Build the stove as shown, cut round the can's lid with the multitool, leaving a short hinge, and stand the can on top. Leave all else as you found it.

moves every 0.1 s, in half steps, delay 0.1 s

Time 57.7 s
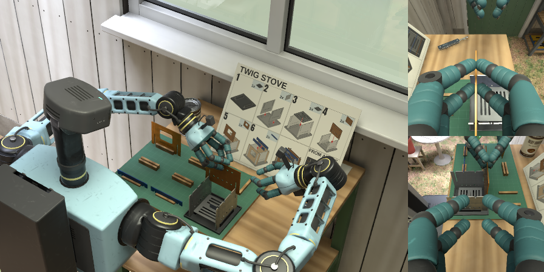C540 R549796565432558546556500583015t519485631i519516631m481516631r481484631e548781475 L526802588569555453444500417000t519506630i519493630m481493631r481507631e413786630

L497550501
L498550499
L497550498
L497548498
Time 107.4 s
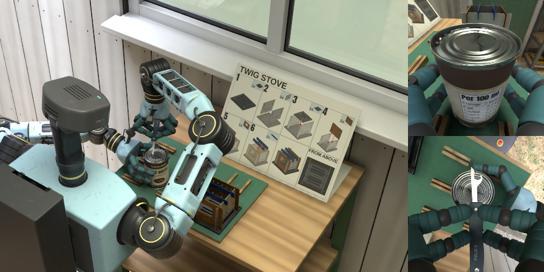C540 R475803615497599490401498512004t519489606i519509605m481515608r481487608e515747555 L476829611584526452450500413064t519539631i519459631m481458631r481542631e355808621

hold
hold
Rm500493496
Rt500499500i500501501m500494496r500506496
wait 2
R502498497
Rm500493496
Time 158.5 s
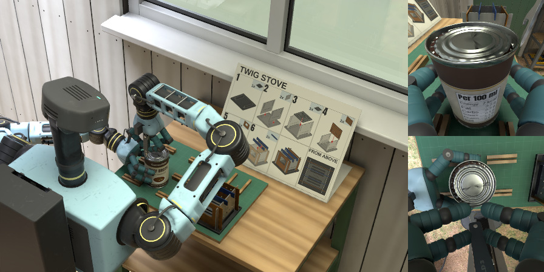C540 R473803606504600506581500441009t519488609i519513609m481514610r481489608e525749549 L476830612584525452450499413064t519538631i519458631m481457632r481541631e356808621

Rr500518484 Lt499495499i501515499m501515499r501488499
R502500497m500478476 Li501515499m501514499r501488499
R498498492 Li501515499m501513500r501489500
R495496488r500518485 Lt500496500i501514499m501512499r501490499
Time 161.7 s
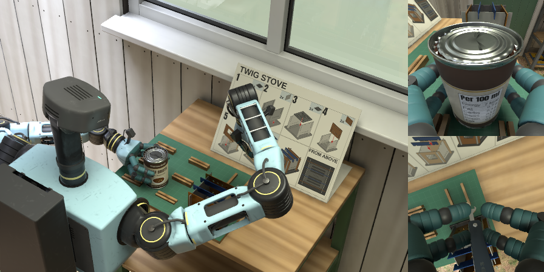C540 R552799597521597515558500419009t519488609i519513609m481514611r481488608e549757513 L476830612584526452450501413064t518539631i519460631m481459631r481542631e355808621

R626538473504512493500m500479480r500519481
R610556468504510493500m500479479
R590574464
R575584462r500519482
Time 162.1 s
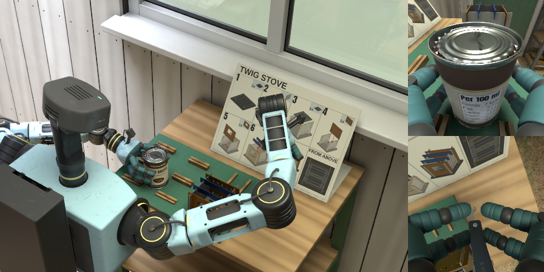C540 R572805594525596516553500415009t519488609i519513609m481513611r481488608e551761508 L476830612584526452451501413064t518539631i519460631m481459631r481542631e355808621

R564592460m500479478
R558594459
R551592462m500479477r500519483
R544590467
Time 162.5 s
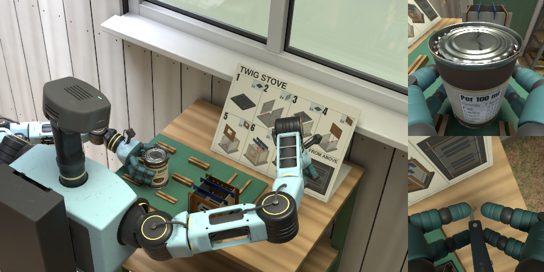C540 R583820588526595516552500415009t519488609i519513609m481513611r481488608e553768504 L476830611584526452451500413064t518539631i519460631m481459631r481542631e355808621

R530580476m500479477
R513566485501500498500r500519484
R495548488507500488500e500508479
R484534488513500477500e499510461
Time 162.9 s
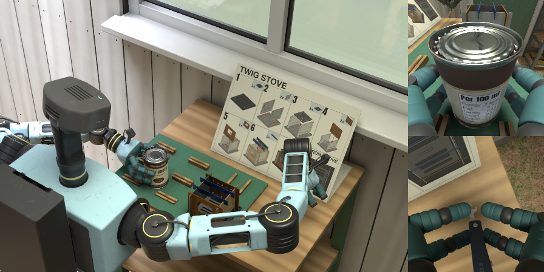C540 R588832584527595516552500415009t519488609i519513609m481513610r481488608e553772501 L476830611584526452451500413064t518539631i519460631m481459631r481542631e355808621

R475526483521500468500e497508448
R473524482522500464500r500519485e497516445
R472524484523500463500
R473526487523500463500
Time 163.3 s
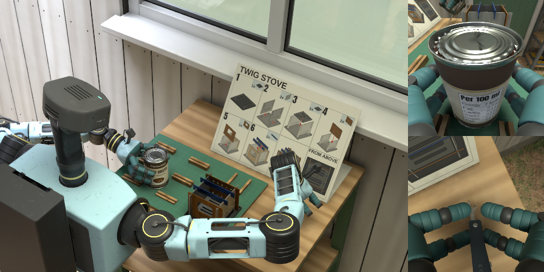C540 R585837582542587525552499414009t519488609i519513609m481513610r481488608e553774493 L476830611584526452450501413064t518539631i519460631m481459631r481542631e355808621

R476528489523498463500
R480528491522498464500m500480478
R484526491521498468500r500520484
R487522495518500473500
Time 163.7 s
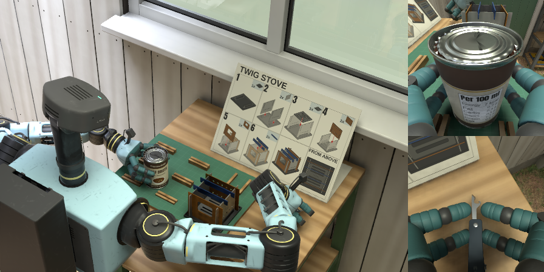C540 R582841581558573535552500415009t519488609i519513609m481512608r481487610e552777488 L476830611584526452450501413064t518539631i519460631m481459631r481542631e355808621

R491514495511500481500
Rm500481481r500521482
Rr500521481
Rm500481482 Lt501492499r500486499
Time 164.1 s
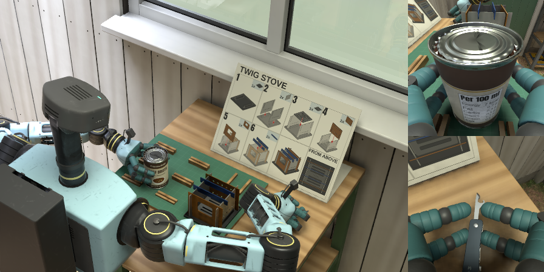C540 R581842580565564540552500415009t519488609i519513609m481511607r481486611e552779488 L476830611584526452450501413064t518539631i519460631m481459631r481542631e355808621

R498506499500500500500
Rm500481483r500521480
hold
Rr500521480 Lt500493500i500514499m500513499r500487499
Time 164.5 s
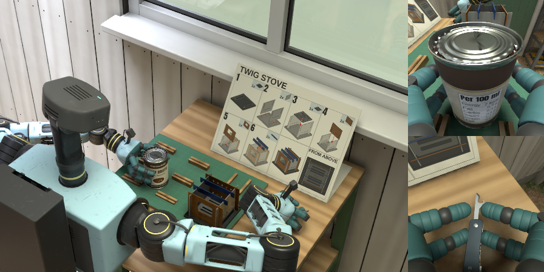C540 R581843580566564540552500414009t519488609i519513609m481512607r481486610e552779488 L476830611584526452450501413064t519539631i519460631m481459631r481542631e355808621

Rm500481484 Li500513499m500512499
Rt500493500i500507500m500487487r500515482 Lr500488500
Rt500490500i500509500m500491488r500512483
Rm500492489r500511483 Li500514499m500513500r500487500
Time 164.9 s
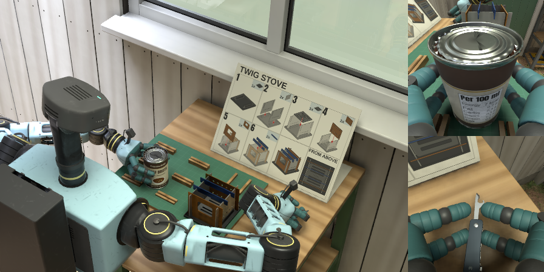C540 R581843580565564540552500415014t519485609i519515609m481512607r481486609e552779488 L476830611584526452450501413064t519540631i519460631m481459631r481542631e355808621

Rm500494491r500509486
Rm500495494r500508489 Lt500491499i500515499m500514499r500485499
Rm500495496r500506492 Li500516499m500515499r500484499
Rm500496497r500505495 Lt500490499i500517498
